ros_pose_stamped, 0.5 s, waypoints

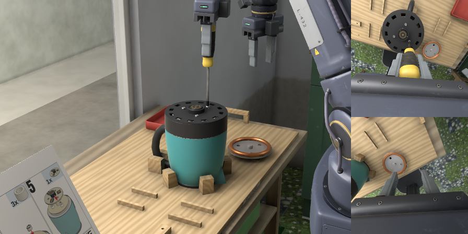R 426 -289 253, 0 0 -100, -43 -90 0, 50. L 470 -39 341, 3 1 -100, 21 -98 0, 29. Base. Camera -36 1041 652, 45 -81 -38, -88 -48 -2
right_pose: {position: {x: 0.4260, y: -0.2895, z: 0.2535}, orientation: {x: 0.975, y: -0.222, z: 0.000, w: 0.000}}
right_gripper: {position: 0.0499}
left_pose: {position: {x: 0.4695, y: -0.0388, z: 0.3406}, orientation: {x: -0.994, y: -0.105, z: -0.013, w: 0.003}}
left_gripper: {position: 0.0288}
base: {forward: 0.0000, left: 0.0000, turn_left: 0.000}

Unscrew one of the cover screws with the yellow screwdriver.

right_pose: {position: {x: 0.4262, y: -0.2895, z: 0.2535}, orientation: {x: 0.975, y: -0.222, z: 0.000, w: 0.000}}
left_pose: {position: {x: 0.4690, y: -0.0398, z: 0.3359}, orientation: {x: -0.765, y: -0.644, z: -0.003, w: 0.007}}
left_gripper: {position: 0.0002}
